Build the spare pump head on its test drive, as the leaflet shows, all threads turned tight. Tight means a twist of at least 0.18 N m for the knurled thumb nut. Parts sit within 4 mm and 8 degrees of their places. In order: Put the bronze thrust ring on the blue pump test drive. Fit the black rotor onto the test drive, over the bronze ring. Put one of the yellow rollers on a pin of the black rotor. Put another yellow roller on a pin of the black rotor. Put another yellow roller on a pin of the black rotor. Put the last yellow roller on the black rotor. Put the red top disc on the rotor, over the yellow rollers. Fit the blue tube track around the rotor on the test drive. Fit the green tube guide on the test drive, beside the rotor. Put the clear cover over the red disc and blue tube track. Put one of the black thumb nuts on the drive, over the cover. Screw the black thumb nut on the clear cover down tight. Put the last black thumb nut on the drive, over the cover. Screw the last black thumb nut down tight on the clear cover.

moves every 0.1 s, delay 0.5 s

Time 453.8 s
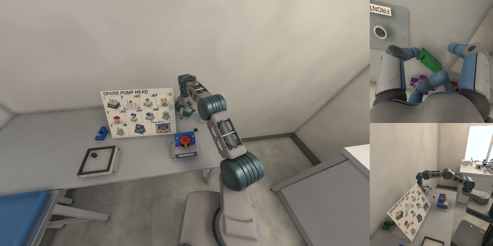C549 R500660417499600506406497535075t500453658i562500657m500547659r523500598e528587347 E512549

R513471474498498500500
R521477459497496501500
R523478449497495502500
R519477445498494501500
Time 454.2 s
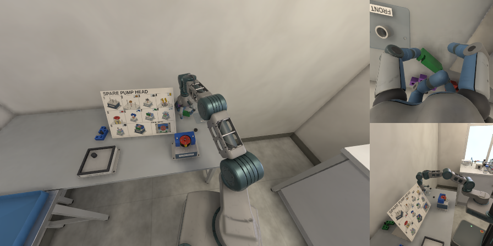C549 R501655416499600506406497535075t500454657i562500657m500548660r523500598e529585346 E512549

R510476444499493500500e528470455
R504474443500491500500
R500472443500490499500
R496472444500490499500
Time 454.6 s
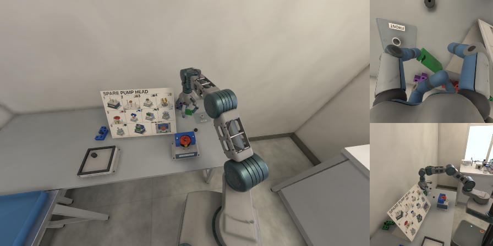C549 R507646404498600504405497532075t500454656i562500657m500548660r523500598e539570334 E512549

R494474444500488499500
R494476443499486498500
R492479443498485499500
R489485444498485499500
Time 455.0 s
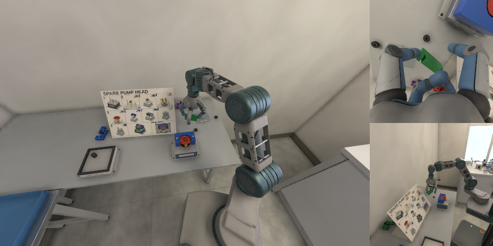C549 R510633377498600505402497519075t500454656i562500657m500548660r523500598e550557314 E512549

R488496450499488500500
R487507458500492501500
R489515471500496501500
R493518482500498500500
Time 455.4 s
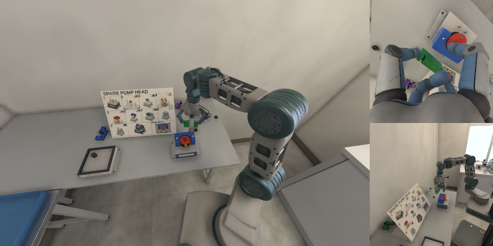C549 R508624356498600505400498502075t500454656i562500657m500548660r523500598e557551297 E512549

R497515492
R499510498
R500505500
hold
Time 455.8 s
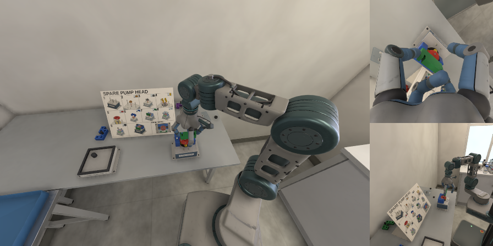C549 R503624336497600505401498487075t500454656i562500657m500548660r523500598e563549290 E512549

hold
hold
hold
hold
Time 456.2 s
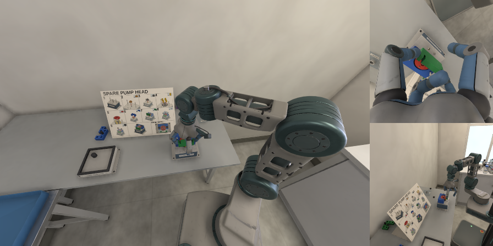C549 R502630333497600505401498487075t500454656i562500657m500548660r523500598e562549290 E512549

hold
R500501500500500501500
R501503500500499503500
R502504500499499504500
R503504499
R502504499499500502500
R500505500
